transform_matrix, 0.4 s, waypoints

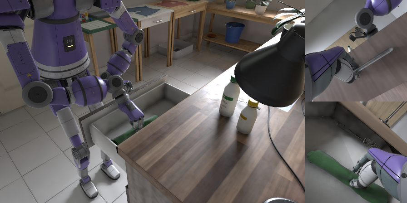R 395 62 31, 9 -1 -100, 100 0 9, 15, tips 13 23 125, 24 53 126, 2 53 127, -10 43 56. L 231 172 55, 82 0 -58, -58 0 -82, 0, tips 15 -42 122, 22 -52 125, 7 -51 123, -10 -43 56. Base. Camera 908 -379 675, -56 58 -59, 72 69 0
right matrix: 0.002 0.996 0.094 0.395 1.000 -0.001 -0.007 0.062 -0.007 0.094 -0.996 0.031; gripper: 0.015; thumb: 0.013 0.023 0.125; index: 0.024 0.053 0.126; middle: 0.002 0.053 0.127; ring: -0.010 0.043 0.056
left matrix: 0.001 -0.578 0.816 0.231 -1.000 -0.005 -0.003 0.172 0.005 -0.816 -0.578 0.055; gripper: 0.000; thumb: 0.015 -0.042 0.122; index: 0.022 -0.052 0.125; middle: 0.007 -0.051 0.123; ring: -0.010 -0.043 0.056
base: 0.000 0.000 0.000

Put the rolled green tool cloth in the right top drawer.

right matrix: 0.002 0.996 0.094 0.392 1.000 -0.001 -0.009 0.062 -0.009 0.094 -0.996 0.031; gripper: 0.041; thumb: 0.015 0.018 0.124; index: 0.024 0.076 0.125; middle: 0.006 0.076 0.125; ring: -0.010 0.042 0.064
left matrix: 0.000 -0.578 0.816 0.230 -1.000 -0.003 -0.002 0.172 0.004 -0.816 -0.578 0.056; thumb: 0.019 -0.066 0.111; index: 0.020 -0.039 0.119; middle: 0.006 -0.043 0.119
